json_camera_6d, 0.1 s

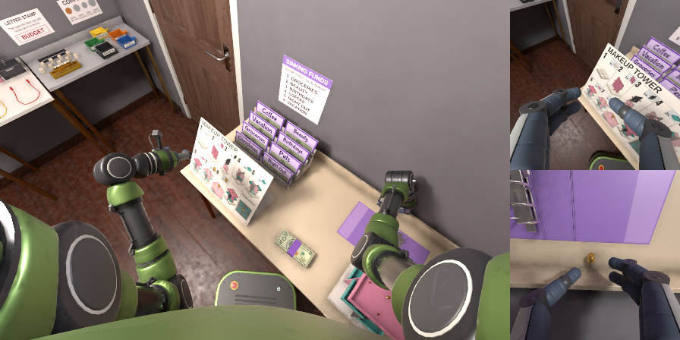R 582 160 956, 8 39 92, -82 -49 28, 39, tips 0 -29 146, 12 28 147, -12 27 147. L -265 -58 738, -2 -26 97, 100 -1 1, 40, tips 0 29 146, 12 -28 147, -12 -28 147. Base. Camera 971, 0 -50 -87
{"right": {"position": [0.582, 0.160, 0.956], "rotation": [-0.562, 0.777, -0.284, -0.823, -0.492, 0.282], "gripper": 0.039, "thumb": [0.000, -0.029, 0.146], "index": [0.012, 0.028, 0.147], "middle": [-0.012, 0.027, 0.147]}, "left": {"position": [-0.265, -0.058, 0.738], "rotation": [-0.009, -0.967, -0.256, 1.000, -0.012, 0.013], "gripper": 0.040, "thumb": [0.000, 0.029, 0.146], "index": [0.012, -0.028, 0.147], "middle": [-0.012, -0.028, 0.147]}, "base": [0.000, 0.000, 0.000]}

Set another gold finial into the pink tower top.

{"right": {"position": [0.585, 0.165, 0.961], "rotation": [-0.562, 0.777, -0.284, -0.823, -0.492, 0.282], "gripper": 0.039, "thumb": [0.000, -0.029, 0.146], "index": [0.012, 0.027, 0.147], "middle": [-0.012, 0.027, 0.147]}, "left": {"position": [-0.265, -0.058, 0.738], "rotation": [-0.010, -0.967, -0.256, 1.000, -0.013, 0.012], "gripper": 0.040, "thumb": [0.000, 0.028, 0.145], "index": [0.012, -0.027, 0.147], "middle": [-0.012, -0.027, 0.147]}, "base": [0.000, 0.000, 0.000]}
